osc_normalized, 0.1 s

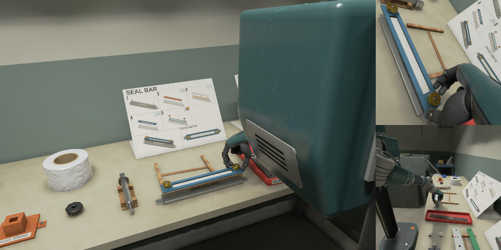R 469 -83 64, -1 1 -100, 78 63 0, 34, tips 16 24 124, 23 75 126, 7 70 126, -10 40 66, -22 39 59. Camera -214 289 526, 89 -27 -37, -31 -95 -5

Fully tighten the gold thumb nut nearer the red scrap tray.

[0.005, -0.001, 0.000, 0.003, -0.003, 0.099, 0.35, 0.000, 0.000, 0.000, 0.000, 0.000, 0.000, 0.000, 0.000, 0.000, 0.000, 0.000, 0.000, 0.000, 0.000, 0.000]
